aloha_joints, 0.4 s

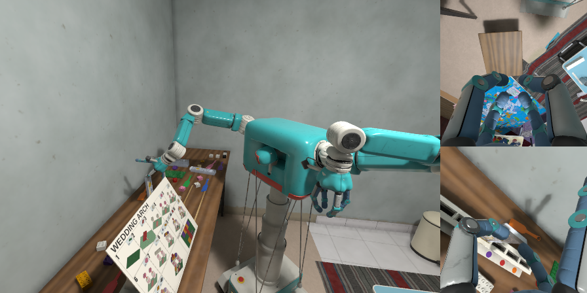R joints 95 52 -106 92 -126 71 21, 620 -328 207, 57 -44 -70, -62 -78 -1, 20, tips 0 -16 111, 96 0 109, 0 17 111, -96 0 108. L joints 66 113 -42 128 -60 95 -90, 285 413 360, 0 0 -100, -62 -78 0, 23, tips 0 18 123, 18 0 123, 0 -18 123, -18 0 123. Torso joints 450. Base. Camera 805 667 710, -49 -80 -33, -86 51 3
[1.144, 1.965, -0.738, 2.234, -1.056, 1.664, -1.564, 0.18, 0.000, 0.018, 0.123, 0.018, 0.000, 0.123, 0.000, -0.018, 0.123, -0.018, 0.000, 0.123, 1.665, 0.910, -1.854, 1.598, -2.191, 1.242, 0.373, 0.16, 0.000, -0.016, 0.111, 0.096, 0.000, 0.109, 0.000, 0.017, 0.111, -0.096, 0.000, 0.108, 0.450, 0.000, 0.000, 0.000]

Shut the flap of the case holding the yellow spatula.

[1.144, 1.963, -0.738, 2.233, -1.056, 1.665, -1.563, 0.18, 0.000, 0.019, 0.123, 0.018, 0.000, 0.124, 0.000, -0.018, 0.123, -0.018, 0.000, 0.123, 1.647, 0.901, -1.853, 1.532, -2.190, 1.204, 0.333, 0.16, 0.000, -0.017, 0.111, 0.096, 0.000, 0.109, 0.000, 0.018, 0.111, -0.096, 0.000, 0.108, 0.450, 0.000, 0.000, 0.000]
